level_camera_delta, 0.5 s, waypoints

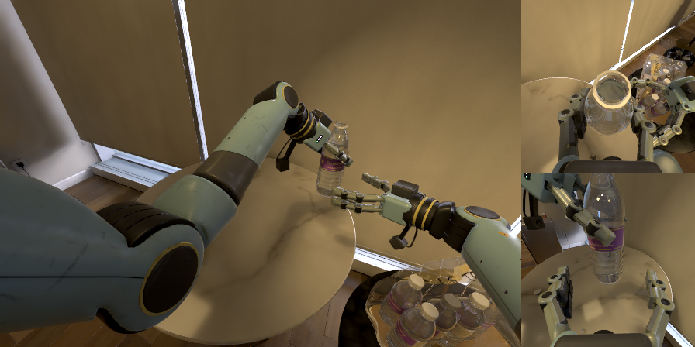R 216 310 418, -59 17 79, 80 0 60, 104. L 195 253 465, 72 63 29, 37 0 -93, 57. Head 25 33. Camera 1351, 0 55 84, 100 0 0

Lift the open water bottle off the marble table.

R456504556500500500484 L499499500500500499498 E505503
